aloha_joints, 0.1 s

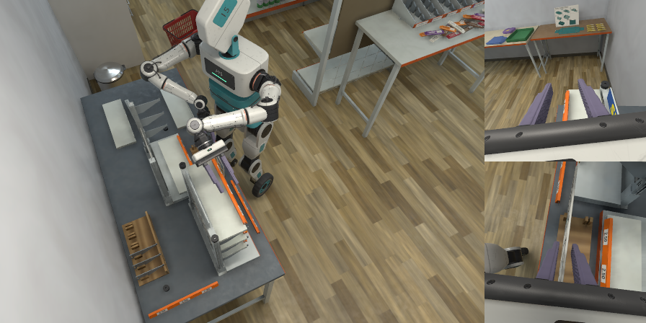R joints 89 13 -117 124 -135 53 60, 317 74 144, 22 42 -88, 92 -38 4, 26. L joints 126 35 -118 73 -122 107 96, 589 483 554, 21 86 -47, 97 -24 0, 54. Torso joints 401. Base. Camera 1017 956 1709, -40 -37 -84, -67 74 -1
[2.192, 0.608, -2.067, 1.275, -2.138, 1.870, 1.678, 0.42, 1.547, 0.230, -2.048, 2.156, -2.354, 0.923, 1.047, 0.20, 0.401, 0.000, 0.000, 0.000]

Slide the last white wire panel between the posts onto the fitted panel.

[2.192, 0.609, -2.067, 1.276, -2.138, 1.869, 1.678, 0.42, 1.541, 0.229, -2.050, 2.153, -2.360, 0.924, 1.049, 0.20, 0.401, 0.000, 0.000, 0.000]
